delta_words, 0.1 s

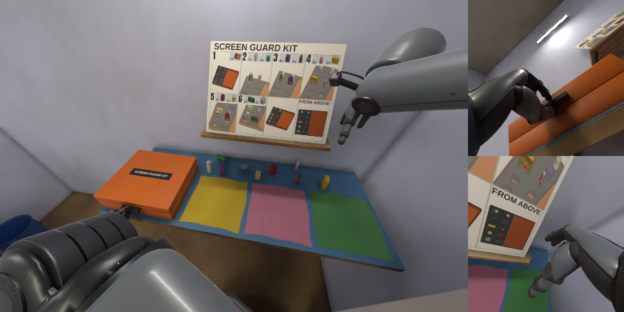R 328 251 393, 0 100 0, 57 0 82, 96, tips 17 -13 122, 29 106 123, 6 107 125, -18 107 121. L -423 565 308, 18 10 98, -1 99 -10, 4, tips 17 -30 123, 25 -58 124, 6 -43 74, -13 -40 66. Base. Head 35 42. Camera 628, 0 67 74, 100 0 0

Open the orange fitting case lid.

R right 0 L up 10 away 1 tipnear 1 close 4t501487497i499509497m500500497r500500496
